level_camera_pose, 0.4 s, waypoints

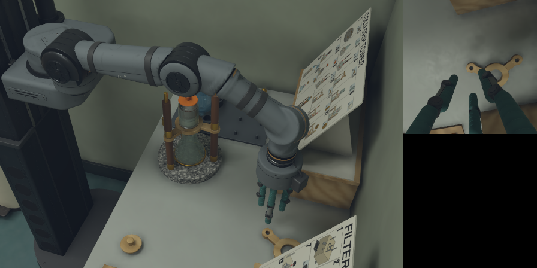R 175 973 690, 0 100 1, 97 0 24, 46. Camera 1852, 0 72 70, 100 0 0
R544743422500600501597500524046

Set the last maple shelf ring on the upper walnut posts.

R544769422500600500598500520046
